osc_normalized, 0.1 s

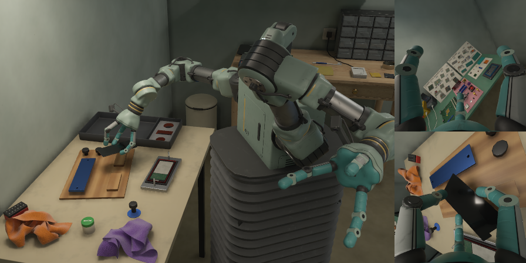R 530 -313 105, 60 18 -78, -75 -23 -62, 65, tips 0 -36 146, 39 20 146, -38 18 146. L 245 600 480, 87 49 -7, 48 -87 -13, 142, tips 0 82 147, 71 -41 147, -71 -41 147. Base. Camera 601 1049 915, -25 -83 -49, -96 29 -2

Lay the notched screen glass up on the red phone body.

[-0.007, 0.008, 0.009, 0.011, -0.007, -0.092, 0.29, 0.000, 0.000, 0.000, 0.000, 0.000, 0.000, 0.000, 0.000, 0.000, 0.002, 0.004, -0.002, 0.000, 0.000, 0.000, -1.00, 0.000, 0.000, 0.000, 0.000, 0.000, 0.000, 0.000, 0.000, 0.000, 0.000, 0.000, 0.000]
